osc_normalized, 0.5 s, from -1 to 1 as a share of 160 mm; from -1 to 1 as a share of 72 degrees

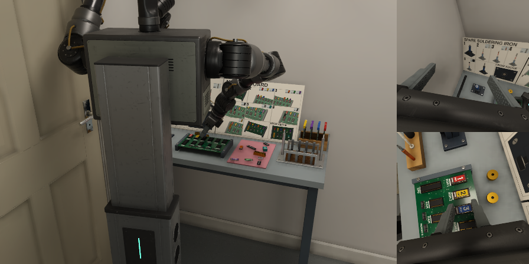R 573 -73 57, 9 52 -85, 98 -18 0, 35. L 553 140 498, 74 31 -60, 5 -91 -41, 110. Base. Camera -1029 -364 749, 90 18 -39, 19 -98 -1

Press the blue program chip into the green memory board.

[-0.001, 0.001, -0.060, 0.000, 0.000, 0.000, 0.54, 0.000, 0.000, 0.000, 0.000, 0.000, 0.000, -1.00, 0.000, 0.000, 0.000]
